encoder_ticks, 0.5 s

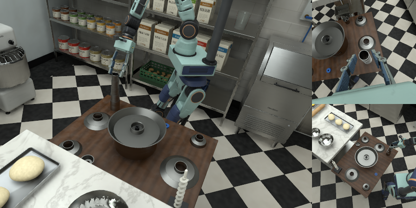R joints 23 23 25 135 79 18 49, 456 124 254, 33 45 -83, 82 -58 1, 56. Torso joints 416. Base. Camera 537 1191 866, -24 -76 -60, -97 21 12
2313,2314,2336,3584,2943,2251,2600,56,416,0,0,2048

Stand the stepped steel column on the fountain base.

2334,2364,2370,3579,3038,2214,2490,56,416,0,0,2048
